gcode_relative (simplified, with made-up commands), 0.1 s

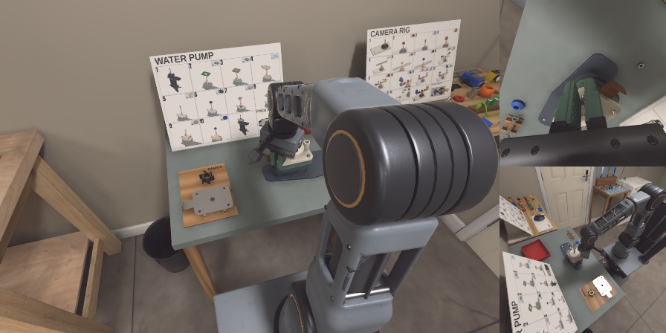R 428 -39 114, 0 0 -100, 70 72 0, 9. Base. Head -14 49. Camera 16 147 590, 64 -16 -75, -25 -97 0

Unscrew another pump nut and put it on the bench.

G91 G1 X-3.1 Y13.4 Z-11.7 A0.0 B0.0 C0.0 S0.0
